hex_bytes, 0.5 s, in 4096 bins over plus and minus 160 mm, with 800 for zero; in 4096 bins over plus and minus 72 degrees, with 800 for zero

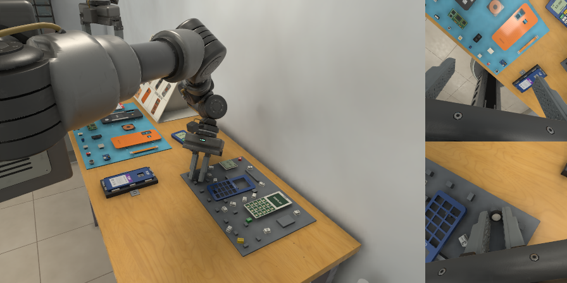R -20 514 668, -18 81 -55, -95 0 31, 19. L -312 212 879, 0 100 0, 89 0 -45, 110. Base. Camera 1384, 3 51 86, 100 -5 0

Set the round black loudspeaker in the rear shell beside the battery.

85A7FC789800800800DEC800800800800800800000800800800
